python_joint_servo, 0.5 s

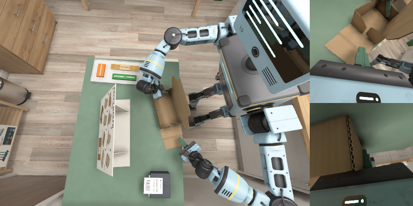R joints 114 9 -110 66 -50 100 49, 435 -63 878, -70 -5 -72, 7 -100 0, 9. L joints 116 87 -113 125 -57 32 -44, 405 264 904, 28 -74 -62, -83 -50 23, 0. Torso joints 415. Base. Camera 606 261 1770, -9 -27 -96, -99 15 5
right.servo_j([1.984, 0.158, -1.917, 1.149, -0.866, 1.746, 0.855])
right.gripper.move(0.009)
left.servo_j([2.031, 1.511, -1.976, 2.176, -0.995, 0.560, -0.763])
left.gripper.move(0.000)
torso.move(0.415)
base.move(0.000, 0.000, 0.000)

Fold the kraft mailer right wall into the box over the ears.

right.servo_j([1.955, 0.141, -1.923, 1.106, -0.846, 1.783, 0.835])
right.gripper.move(0.008)
left.servo_j([2.100, 1.474, -1.960, 2.226, -1.474, 0.699, -0.001])
